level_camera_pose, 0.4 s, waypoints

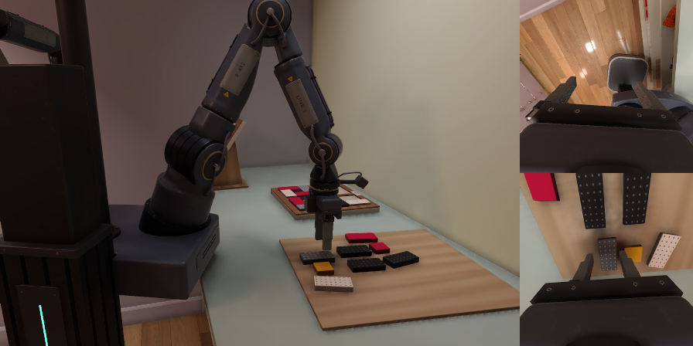R 150 377 821, 1 100 0, 14 0 -99, 48. L -589 123 1152, 0 100 0, 99 0 -14, 110. Base. Camera 436, 0 25 97, 100 1 0
R538594455501600500514500401048 L353531538500600500599500486110 B500500500

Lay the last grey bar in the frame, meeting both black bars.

R538601455501600500514499401048
